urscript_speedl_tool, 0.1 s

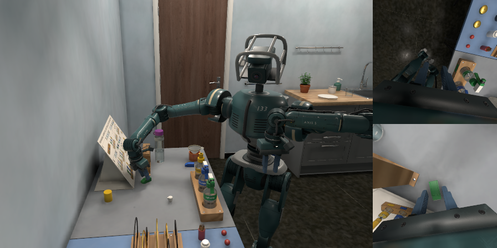R -210 716 1227, 25 94 23, 69 -1 -72, 35. L 325 504 919, 0 100 0, -99 0 -10, 32. Base. Camera 753, 0 33 94, 100 -1 0

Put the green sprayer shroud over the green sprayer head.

speedl(in_tool([-0.001, 0.000, 0.048, 0.00, 0.00, 0.00]), a=5) # right
rq_move(173) # right
speedl(in_tool([0.004, -0.003, 0.000, 0.00, 0.00, 0.00]), a=5) # left
rq_move(182) # left
set_base([0.000, 0.000, 0.00])
